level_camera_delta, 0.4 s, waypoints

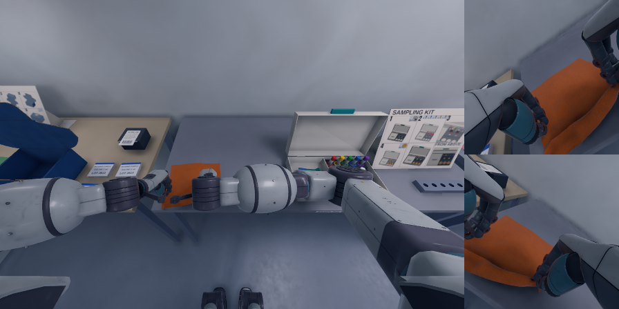R -98 615 309, 0 100 0, -6 0 100, 0, tips 21 53 153, 32 62 155, 7 59 154. L -288 623 311, 0 100 1, 0 1 -100, 0, tips 21 -53 152, 30 -66 154, 6 -64 153. Base. Head 0 50. Camera 670, 0 77 64, 100 0 0

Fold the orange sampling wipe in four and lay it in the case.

R500500500t504528487i497479490m500493496 L505506490501496500543t500527501i500476501m500474501 B500500500 E500500
